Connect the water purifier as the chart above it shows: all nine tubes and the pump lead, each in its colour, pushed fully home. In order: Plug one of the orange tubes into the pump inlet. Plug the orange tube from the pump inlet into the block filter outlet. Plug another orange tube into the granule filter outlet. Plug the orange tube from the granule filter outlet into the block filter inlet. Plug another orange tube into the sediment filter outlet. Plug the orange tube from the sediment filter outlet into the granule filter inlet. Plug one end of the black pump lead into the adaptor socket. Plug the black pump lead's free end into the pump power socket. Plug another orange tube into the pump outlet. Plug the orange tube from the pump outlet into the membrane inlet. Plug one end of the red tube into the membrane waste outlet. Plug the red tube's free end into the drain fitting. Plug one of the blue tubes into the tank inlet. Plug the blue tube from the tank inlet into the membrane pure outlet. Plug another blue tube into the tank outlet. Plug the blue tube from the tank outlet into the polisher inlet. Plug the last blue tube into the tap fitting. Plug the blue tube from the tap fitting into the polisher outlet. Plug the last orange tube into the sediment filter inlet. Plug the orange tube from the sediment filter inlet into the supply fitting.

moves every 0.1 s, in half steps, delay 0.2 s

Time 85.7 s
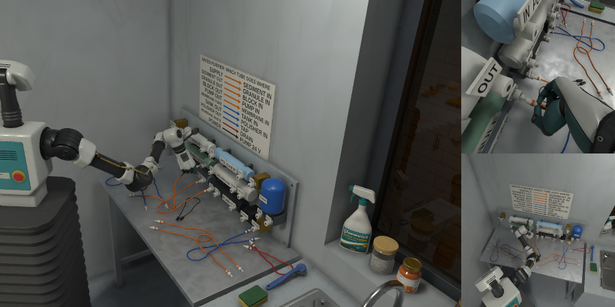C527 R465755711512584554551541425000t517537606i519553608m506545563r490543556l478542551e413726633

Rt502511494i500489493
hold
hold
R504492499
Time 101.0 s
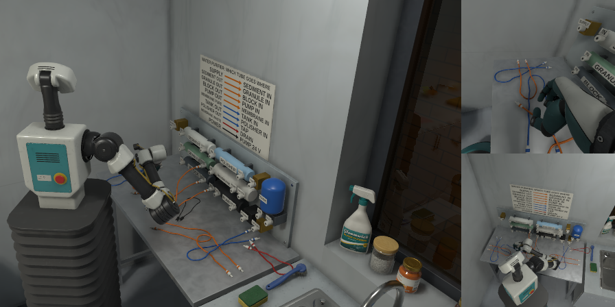C527 R406756694458591502504500600006t517532606i518562608m506543575r490540566l479539559e446739595

hold
R498498502
hold
R500490500503500497500
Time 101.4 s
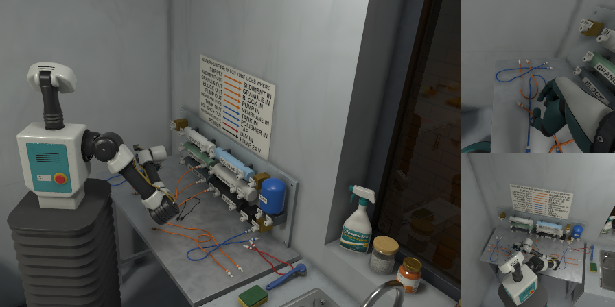C527 R407756694458591501503500600006t517532606i518562608m506543575r490540566l479539559e446738595

R504486499506500493500
R509510496503506497500
R511536494498512502500
R511542496497512503500
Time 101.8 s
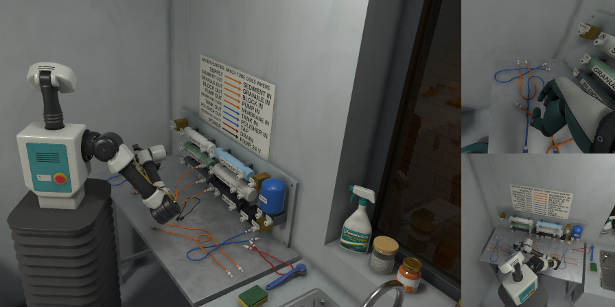C527 R408756694460592504504498600006t517532606i518562608m506543575r490540566l479539559e447737593

R506532499497510503500
R502520500497508503500
R498510500
hold
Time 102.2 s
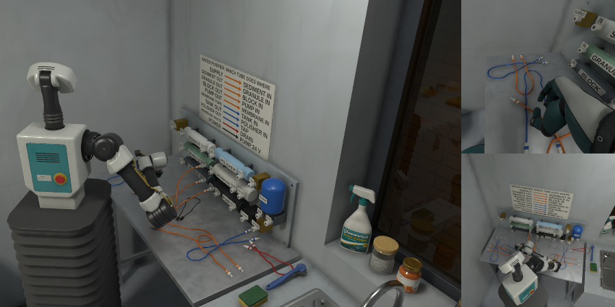C527 R410763693458590505512500599006t517532606i518562608m506543575r490540566l479539559e444740590

hold
R498498502
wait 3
R497498503
R497500503
hold
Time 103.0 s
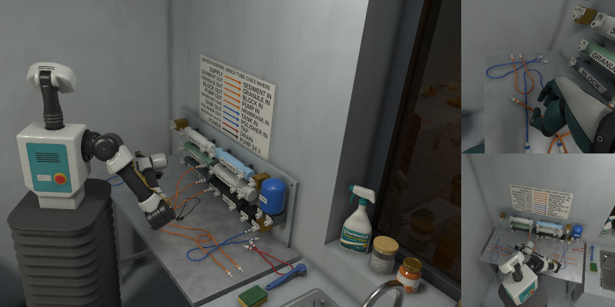C527 R410764693458590505512500599006t517532606i518562608m506543575r490540566l479539559e443740590

R498498502
hold
hold
B503502500
B512508501
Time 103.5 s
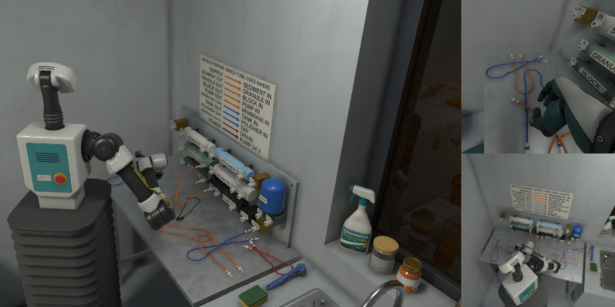C527 R410764693458590505512500599006t517532606i518562608m506543575r490540566l479539559e443740590

B522514501
B525516501
B519513501
hold
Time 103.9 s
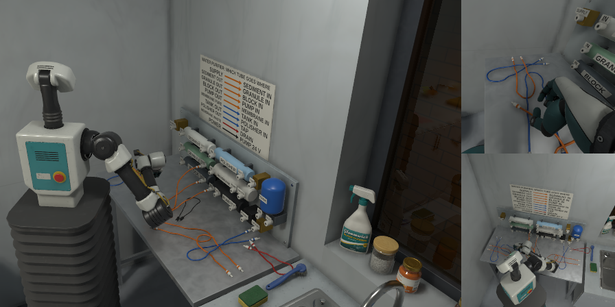C527 R405764701458590505512500599006t517532606i518562608m506543575r490540566l479539559e437741598

R505496487502500500500
hold
hold
hold
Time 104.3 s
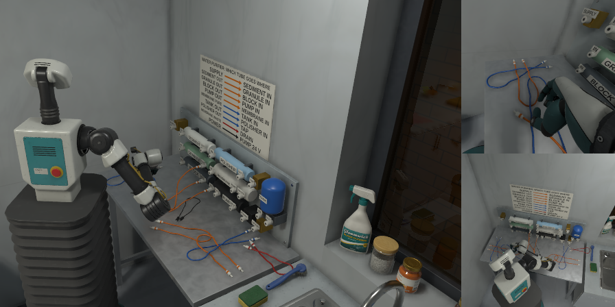C527 R404764702457590506512500599006t517532606i518562608m506543575r490540566l479539559e438739599

hold
hold
hold
hold
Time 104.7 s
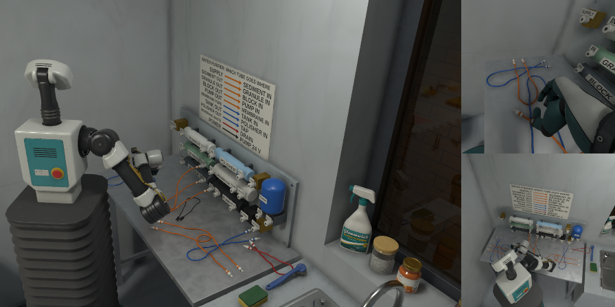C527 R403764704458590505512500599006t517532606i518562608m506543575r490540566l479539559e436740599

R503510495502500498500
R504526493503500497500
R506542491501502496500
R508548492500504498500
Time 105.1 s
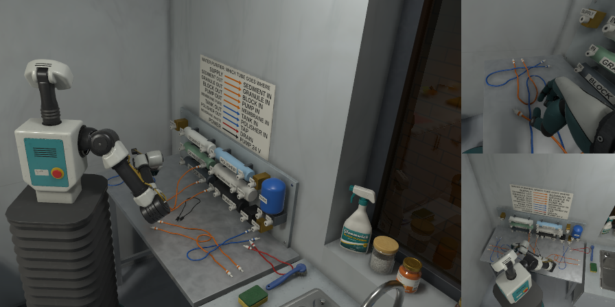C527 R404767702459591506512499599006t517532606i518562608m506543575r490540566l479539559e435741597

R506546493498506500500
R503534497498506502500
R500520500
R498512500500502502500
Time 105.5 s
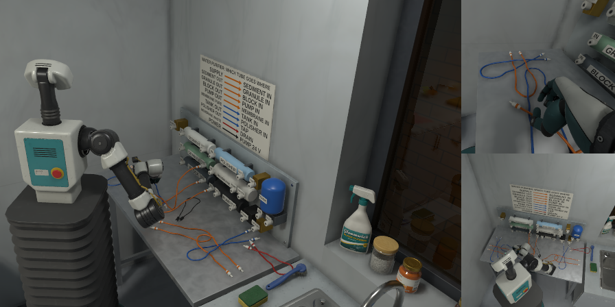C527 R406776701459591507516499599006t517532606i518562608m506543575r490540566l479539559e430743594

hold
hold
hold
R485506503
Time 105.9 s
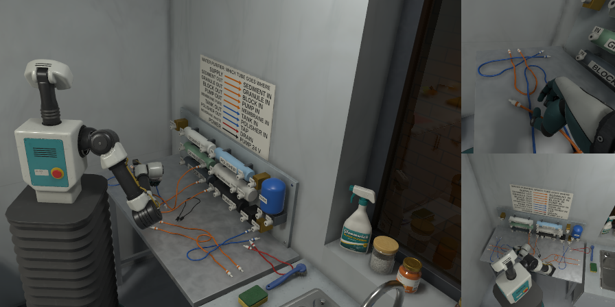C527 R406778701458590507517500599006t517532606i518562608m506543575r490540566l479539559e430744593

R471518504
R460528506500498498500
R458534505498496498500
R466540505498496500500
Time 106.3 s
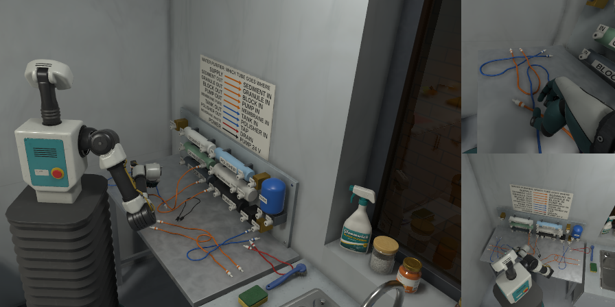C527 R401782701458591507516499599006t517532606i518562608m506543575r490540566l479539559e419749594

R476542507
R487534503
R496522501
R498510502
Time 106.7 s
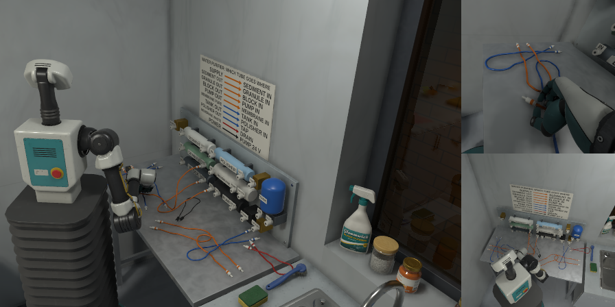C527 R396790702458591506514500599006t517532606i518562608m506543575r490540566l479539559e408753595

hold
hold
R498498500500500500500
Rt500505500i501495500
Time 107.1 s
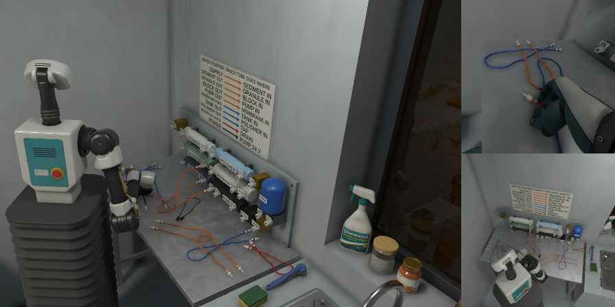C527 R396792702458591506514500599006t517532606i518562608m506543575r490540566l479539559e407753596

hold
Ri500495500
Ri500495500
Rt500501500i500495500
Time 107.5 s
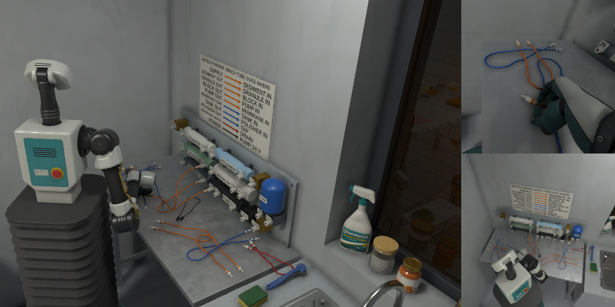C527 R396792702458591506514500599000t517536606i518557608m506543575r490540566l479539559e407753595

Rt500502500i500500499
Rt500504500i500501499
Rt500505500
hold
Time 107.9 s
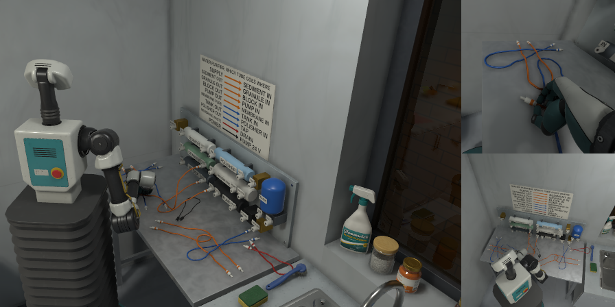C527 R395792702458591506514500599000t517537607i518557608m506543575r490540566l479539559e407753595

Rt500505499
hold
Rt501501498i501496498m500500499
Rt501504497i501493497m500500497r500500498l500501498
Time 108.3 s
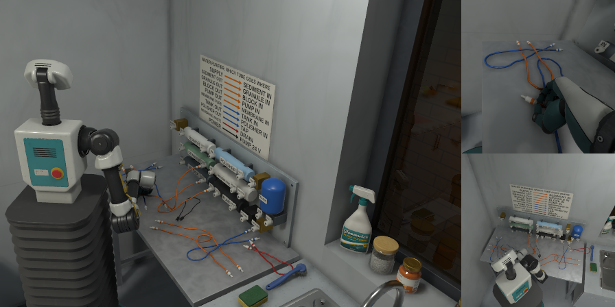C527 R396792702458591506514500599000t517540607i518558609m506543575r490540566l479539559e407753595

Rr500500497l501500497
Ri501494497m500500497r500500497l501501497
R498492502m500500497r500500497l501501497
R498484502m500500497r500500497
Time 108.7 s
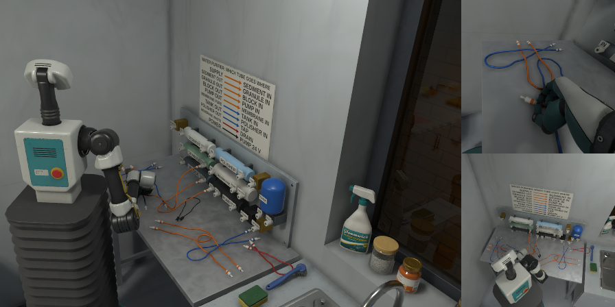C527 R396792702458591506514500599000t517539607i518556608m507543572r490540563l479539557e407753595

R498476502t501506497m500500497r500500497l500500498
R498472500m500500497r500500497l500500498
R498470500m500500497l500500498
R498472500m500500497r500501498l500501498
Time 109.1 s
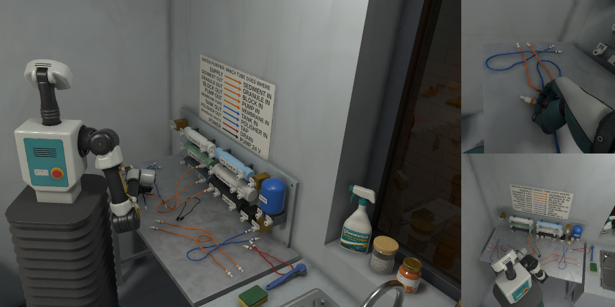C527 R395788702458591506514500599000t517539606i518556608m507544568r490540559l479540554e408753595

R498476502i501494496m500500497
R498482502t501507496m500501498r500501498l500501499
Ri501493496m500501498r499501499l500501499
Rm500501499
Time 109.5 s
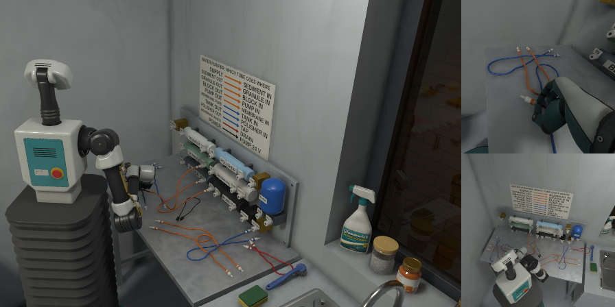C527 R395783702458591506514500599000t517540606i519556608m507544564r490541557l479541552e410753596

Rr500501499
Rt501507496r500502499
R500494502
R500472502504502501500t501508496
R499448506505508503500i502492496
R505424515506524510500
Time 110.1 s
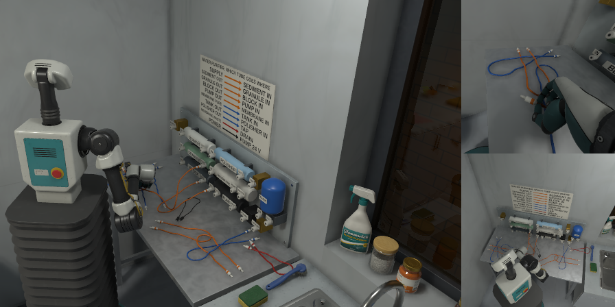C527 R396781703458590507515499599000t517540606i519556608m507545563r490543556l478542551e411752596

R510412529502540519500t501508495
R515428536498550526500t501509495i501491495
R516454540494554529500t501510494i501490494
R517472543491554533500t501511494
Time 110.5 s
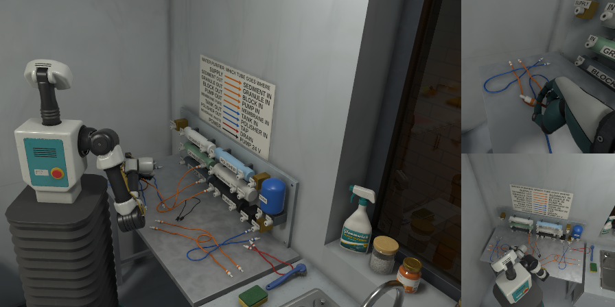C527 R398765708451584521540501592000t518540606i520556608m507545563r490543556l478542551e412753600

R517482545491554533500
R519492543491556533500
R520496541489556532500i501489494
R520500541489556532500
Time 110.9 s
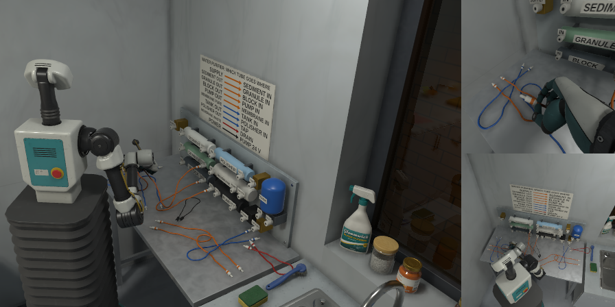C527 R402761718443573537570520568000t518540606i519556608m507545563r490543556l478542551e406755609

R519504543489554530500
R520508541489554530500
R519510543490556528500
R521512544488558526500
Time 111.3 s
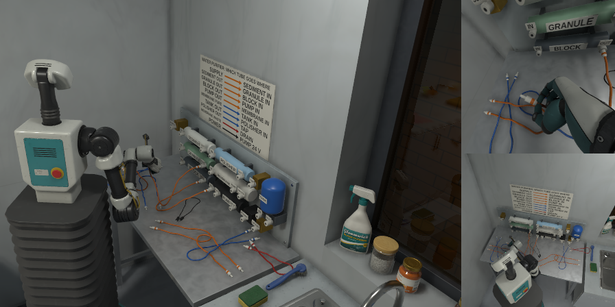C527 R406761726444564553583540538000t517540606i519556608m507545563r490543556l478542551e400756620

R521516544487558524500
R523518544485560523500
R526520542486560519500
R527522545486560517500
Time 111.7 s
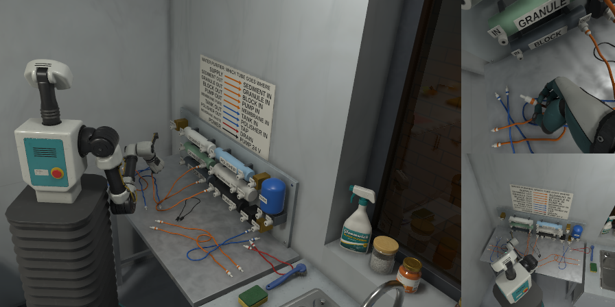C527 R412765736458560568581559498000t517540606i519556608m507545563r490543556l478542551e395754633

R529526545485560513500
R533530546479562510500
R533532544478558506500
R530526533481544502500
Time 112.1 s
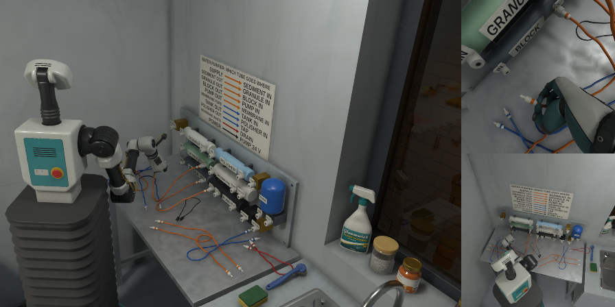C527 R420772748487567574560564452000t517540606i519556608m507545563r490543556l478542551e392747650

R522518521486528499500
R520506513492514498500
R517500508498506500500
R511496505
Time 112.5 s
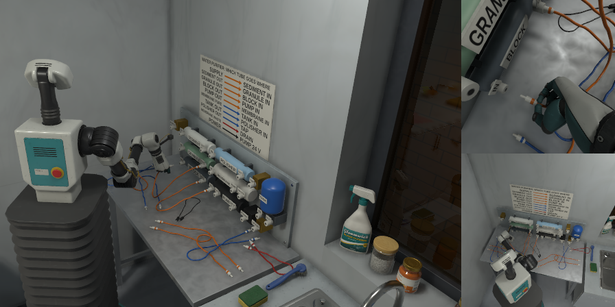C527 R426777753503574567547559434000t517540606i519556608m507545563r490543556l478542551e392739662

R503496503
hold
hold
hold
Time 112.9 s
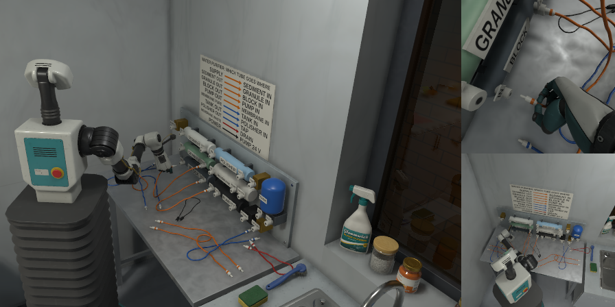C527 R428777755504574567545559433000t517540606i519556608m507545563r490543556l478542551e393738663

hold
hold
R499496496
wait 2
R498494498
hold
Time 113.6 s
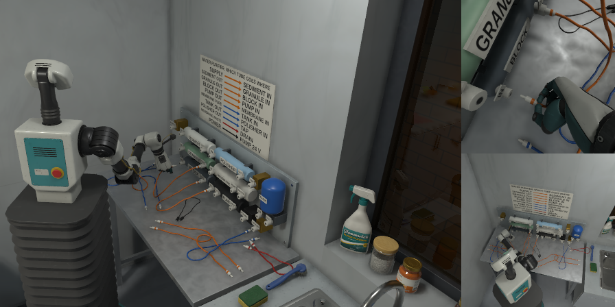C527 R428777754504574567546559433000t517540606i519556608m507545563r490543556l478542551e394738663

R500496500
R500494508
R502490517
R509490516
